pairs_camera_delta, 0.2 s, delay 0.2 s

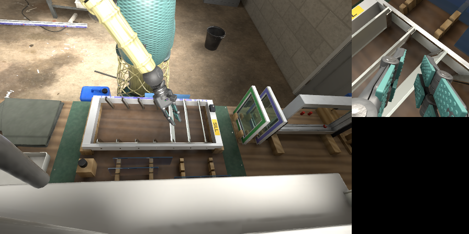R -8 9 867, 38 79 47, -82 52 -22, 25. Base. Camera 1648, 15 -56 -82

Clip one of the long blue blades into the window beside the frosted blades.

position x=+25 y=+36 z=-23 rotation rx=-0.9 ry=-11.7 rz=-13.0
